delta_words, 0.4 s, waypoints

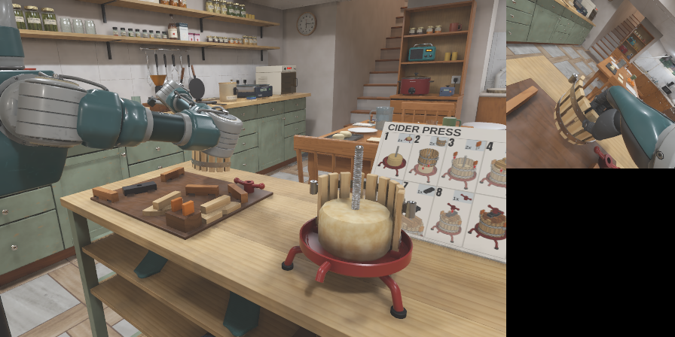R -205 231 1169, 9 98 18, 41 -20 89, 7, tips 16 36 124, 21 60 126, 3 55 126, -12 56 122, -27 61 109. Base. Camera 414, -1 28 96, 100 3 0

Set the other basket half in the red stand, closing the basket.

R right 42 up 46 near 79 tipaway 0 close 7t502526489i498483494m501491495r501496498l500500500 B500500500
